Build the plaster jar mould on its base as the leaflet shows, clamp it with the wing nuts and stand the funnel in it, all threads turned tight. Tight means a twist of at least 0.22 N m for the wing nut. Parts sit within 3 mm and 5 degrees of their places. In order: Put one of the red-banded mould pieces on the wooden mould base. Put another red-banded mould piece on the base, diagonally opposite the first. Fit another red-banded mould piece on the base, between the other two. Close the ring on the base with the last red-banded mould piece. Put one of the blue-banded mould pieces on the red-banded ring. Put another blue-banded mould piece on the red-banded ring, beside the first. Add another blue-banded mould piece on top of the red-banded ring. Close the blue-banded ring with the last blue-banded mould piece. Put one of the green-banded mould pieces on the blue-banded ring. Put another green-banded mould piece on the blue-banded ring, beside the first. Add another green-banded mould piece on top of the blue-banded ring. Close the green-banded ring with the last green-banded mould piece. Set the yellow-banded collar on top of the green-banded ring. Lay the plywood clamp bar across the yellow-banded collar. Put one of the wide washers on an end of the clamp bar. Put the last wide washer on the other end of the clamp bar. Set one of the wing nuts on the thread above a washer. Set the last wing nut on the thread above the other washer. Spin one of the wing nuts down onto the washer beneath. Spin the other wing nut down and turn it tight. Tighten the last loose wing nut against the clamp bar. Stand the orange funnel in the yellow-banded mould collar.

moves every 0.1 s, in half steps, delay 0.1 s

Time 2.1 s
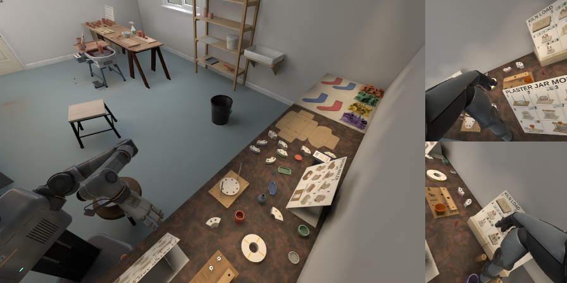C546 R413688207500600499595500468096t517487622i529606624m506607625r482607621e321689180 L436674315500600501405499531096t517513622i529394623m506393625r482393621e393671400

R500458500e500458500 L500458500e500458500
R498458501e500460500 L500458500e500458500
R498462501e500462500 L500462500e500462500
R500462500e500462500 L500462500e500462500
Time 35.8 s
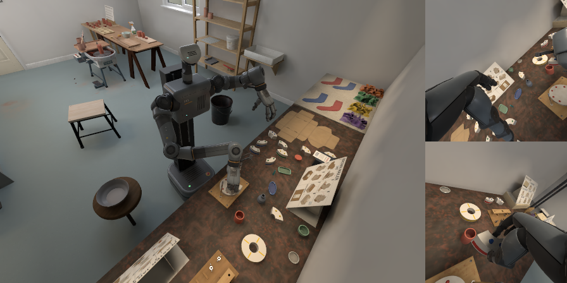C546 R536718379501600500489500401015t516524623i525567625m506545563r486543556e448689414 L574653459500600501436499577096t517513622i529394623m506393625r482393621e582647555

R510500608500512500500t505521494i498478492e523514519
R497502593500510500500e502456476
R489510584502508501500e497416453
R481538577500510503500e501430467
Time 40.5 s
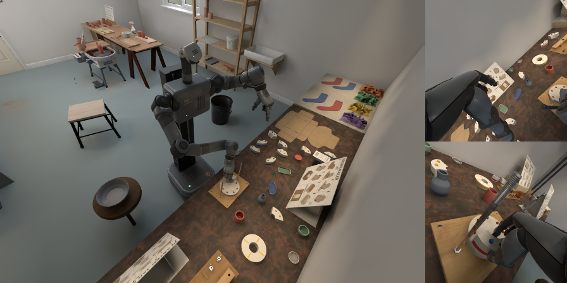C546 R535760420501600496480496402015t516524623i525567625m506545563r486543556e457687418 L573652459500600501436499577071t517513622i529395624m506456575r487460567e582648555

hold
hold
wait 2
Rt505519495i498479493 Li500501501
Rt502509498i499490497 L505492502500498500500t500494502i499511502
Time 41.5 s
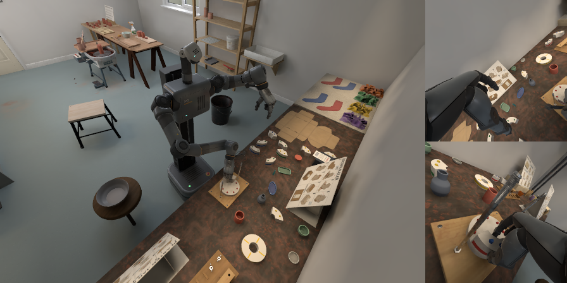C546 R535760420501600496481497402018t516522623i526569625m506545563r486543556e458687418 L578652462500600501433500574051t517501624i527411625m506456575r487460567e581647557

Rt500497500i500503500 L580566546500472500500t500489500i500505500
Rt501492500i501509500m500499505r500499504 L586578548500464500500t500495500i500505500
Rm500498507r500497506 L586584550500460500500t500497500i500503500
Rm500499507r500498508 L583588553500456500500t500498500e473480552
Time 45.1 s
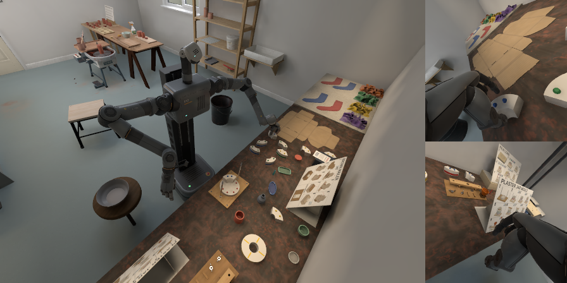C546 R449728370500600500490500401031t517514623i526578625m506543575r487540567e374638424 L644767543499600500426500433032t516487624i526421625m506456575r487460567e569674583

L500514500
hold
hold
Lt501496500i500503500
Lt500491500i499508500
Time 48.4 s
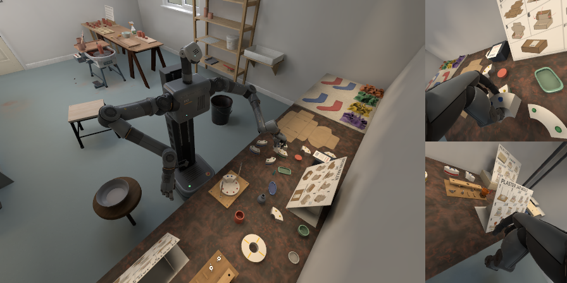C546 R449728370500600500490500401031t517514623i526578625m506543575r487540567e374638424 L632745479499600501400499497015t515475623i525433624m506455563r486457556e576679563

L439486384498552501500e506506446
L432486387498550501500e503508447
L425488392498550501500e501510448
L418488397500550500500e499508449
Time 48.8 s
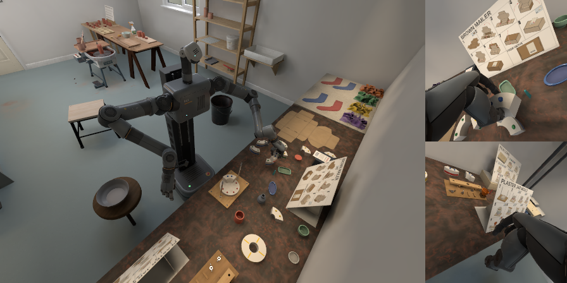C546 R449728370500600500490500401031t517514623i526578625m506543575r487540567e375638424 L621743456499600501405498531015t515475623i525433624m506455563r486457556e577682550

L410488402500550500500e496506448
L404488409498548501500e495504450
L398488418498546501500e493504451
L394486422498544501500e492504447
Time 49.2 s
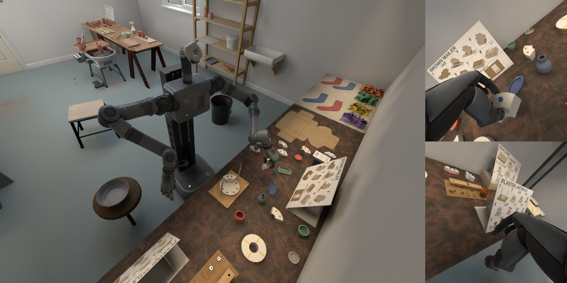C546 R449728370500600500490500401031t517514623i526578625m506543575r487540567e375638424 L600741431499600502427498568015t516475623i525433624m506455563r486457556e577683538

L390488428500542500500
L387488433500540500500
L384490436499536503500t507474492i498525491
L387492442499530503500
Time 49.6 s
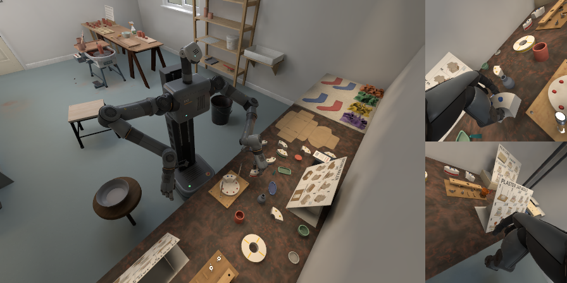C546 R449728370500600500490500401031t517514623i526578625m506543575r487540567e374638424 L576738415500600502453498588015t516475623i525433624m506455563r486457556e574684526

L398494448500524500500e477500442
L408498453500518500500e474500446
L416504456500510500500t505475492i498524491e469506448
L424512461500504500500i498523491e466510451
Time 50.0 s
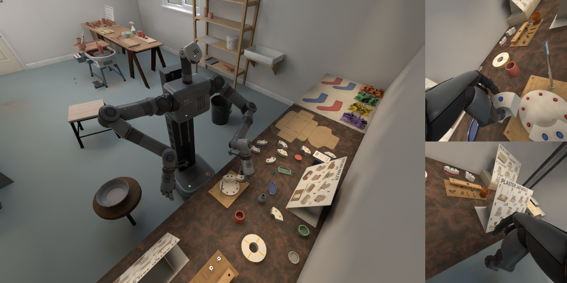C546 R449728370500600500490500401031t517514623i526578625m506543575r487540567e374638424 L553737403500600502470498595015t517475623i525433624m506455563r486457556e568685513

L440522468t505476493i498522492
L457530478
L478532489
L493530498
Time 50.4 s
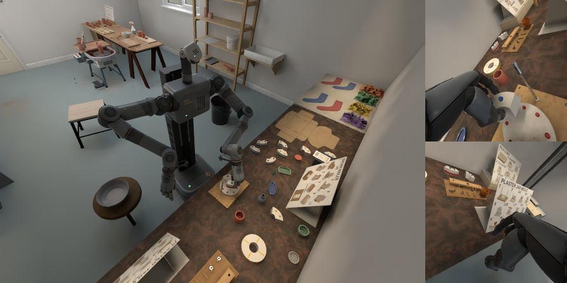C546 R449728370500600500490500401031t517514623i526578625m506543575r487540567e374638424 L540741396500600503472497596015t517475623i525433624m506455563r486457556e561688504

L501516502
L501504502498500501500
hold
L500498500
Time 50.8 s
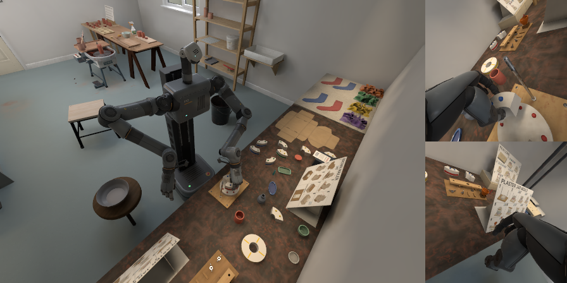C546 R449728370500600500490500401031t517514623i526578625m506543575r487540567e374638424 L539746395500600502472498596015t517476623i525433624m506455563r486457556e560690504

hold
hold
L497500499502508499500
L496502495504514499500
L496508495501514497500
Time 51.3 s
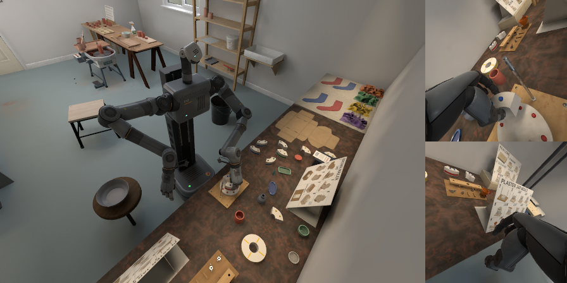C546 R449728370500600500490500401031t517514623i526578625m506543575r487540567e374638424 L538746395500600503474498597015t517476623i525433624m506455563r486457556e560690504

L497514497500510500500t503476493
L498522501502506499500
L500524500
L498526501
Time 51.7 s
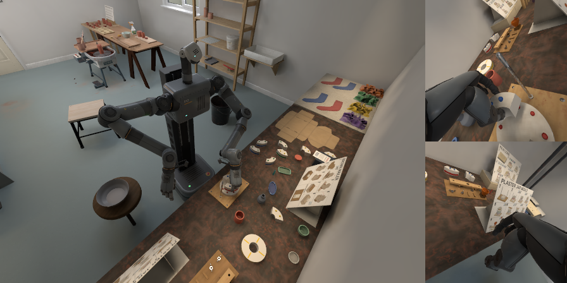C546 R449728370500600500490500401031t517514623i526578625m506543575r487540567e374638424 L538750394501600504482496598015t516475623i525433624m506455563r486457556e559690503

L500524500
L500524500
L500522500
L500518500
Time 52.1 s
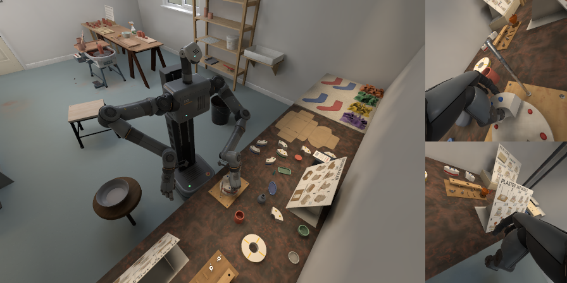C546 R449728370500600500490500401031t517514623i526578625m506543575r487540567e374638424 L538755394501600504482496598015t516475623i525433624m506455563r486457556e557692503

L500514500
L501512502
L501508502
hold
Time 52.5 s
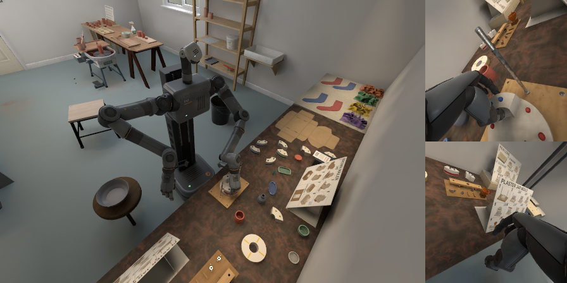C546 R449728370500600500490500401031t517514623i526578625m506543575r487540567e374638424 L538759394501600504482496598015t516475623i525433624m506455563r486457556e556693502

hold
L498500501
hold
hold
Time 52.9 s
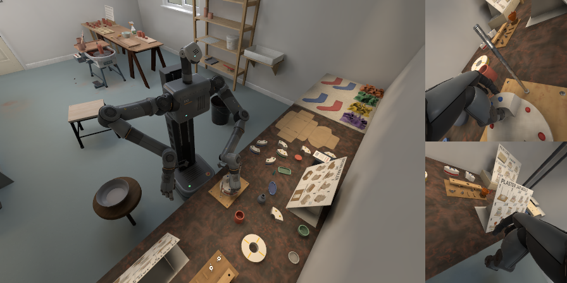C546 R449728370500600500490500401031t517514623i526578625m506543575r487540567e374638424 L538759394501600504482496598015t516475623i525433624m506455563r486457556e556694502

hold
Lt503488497i499511497
Lt500501500i500501500
Li500499500
Lt500501500i500499500
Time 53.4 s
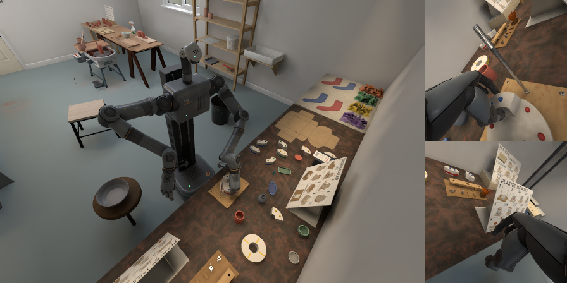C546 R449728370500600500490500401031t517514623i526578625m506543575r487540567e374638424 L538760394501600504482496598017t516476623i525432625m506455563r486457556e555694502

Lt500501500i500498500
L500500500t500502500i500498500
Lt501509500i501491500m500501504r500501504
Lm500500506r500501505
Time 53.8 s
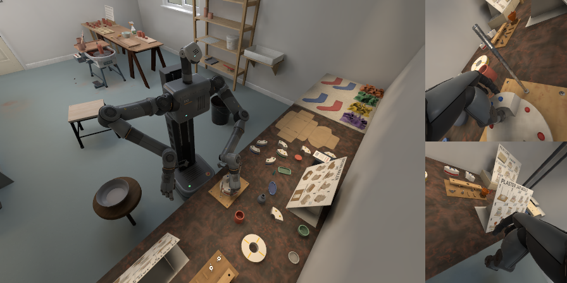C546 R449728370500600500490500401031t517514623i526578625m506543575r487540567e374638424 L538760394501600504482496598020t516478623i526429625m506455563r486457556e555694502

Li501495500m500500506r500501505
Lt500502500m500500506r500501505
L500492500m500501505r500501505
L500480500m500501504r500501504e509488501
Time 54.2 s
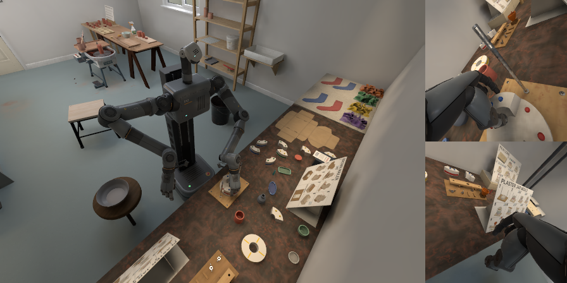C546 R449728370500600500490500401031t517514623i526578625m506543575r487540567e374638424 L538760394501600504482496598031t517486623i526421625m506456571r487459563e555694502

L501456502m500500502e518478502
L501430502e524470501
L500412504
L500404511
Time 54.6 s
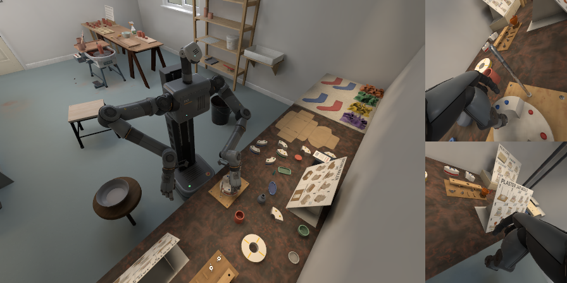C546 R449728370500600500490500401031t517514623i526578625m506543575r487540567e374638424 L538750394501600504482496598031t517486623i526421625m506456575r487460566e559690503

L499414535500500500500
L496432571498500501500
L496450603
L495458623499500503500e550490599
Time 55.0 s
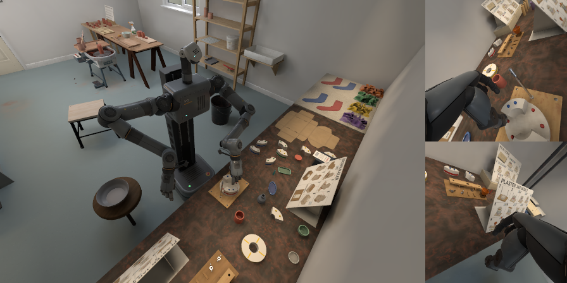C546 R449728370500600500490500401031t517514623i526578625m506543575r487540567e374638424 L537732402501600502482498598031t517486623i526421625m506456575r487460566e567685510

L495464623499500503500e544484601
L494470614499500503500
L494484599
L496502581
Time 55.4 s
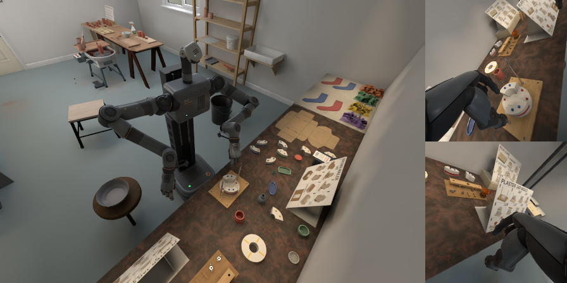C546 R449728371500600500490500401031t517514623i526578625m506543575r487540567e375638424 L536723428500600500482500598031t517486623i526421625m506456575r487460566e576682531

L496518555
L498528529500500500500
L499524509
L499512503
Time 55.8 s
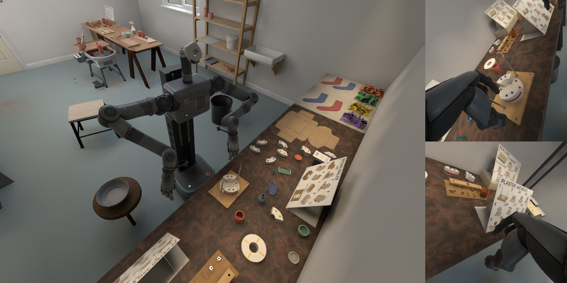C546 R449728371500600500490500401031t517514623i526578625m506543575r487540567e375638424 L535726441500600499482501598031t517486623i526421625m506456575r487460566e577683543

hold
hold
hold
B500500497
B500500488
